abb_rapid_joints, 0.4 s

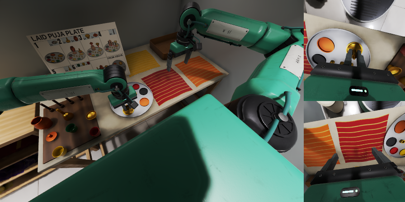R joints 102 80 -90 125 -82 98 -135, 430 -399 907, 0 0 -100, 0 100 0, 110. L joints 90 10 -95 114 -93 85 -75, 396 -66 801, 1 0 -100, 1 100 0, 15. Torso joints 483. Base. Head -32 57. Camera 112 -38 1260, 46 -29 -84, -53 -85 0
T_ROB_R: MoveAbsJ [102.0,80.5,-90.3,124.6,-81.8,98.2,-135.3], vmax, fine, tool0;
T_ROB_R: g_MoveTo 110.0;
T_ROB_L: MoveAbsJ [90.3,9.5,-95.4,114.4,-92.6,85.1,-75.3], vmax, fine, tool0;
T_ROB_L: g_MoveTo 14.9;
Set_torso [482.6];
Set_base [0.0,0.0,0.0];
Set_head [-31.8,57.1];

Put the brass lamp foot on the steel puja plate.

T_ROB_R: MoveAbsJ [102.1,80.5,-90.3,124.7,-81.7,98.4,-135.2], vmax, fine, tool0;
T_ROB_L: MoveAbsJ [90.5,9.6,-95.0,114.5,-91.9,85.3,-75.5], vmax, fine, tool0;
T_ROB_L: g_MoveTo 0.2;
Set_base [0.1,0.1,0.0];
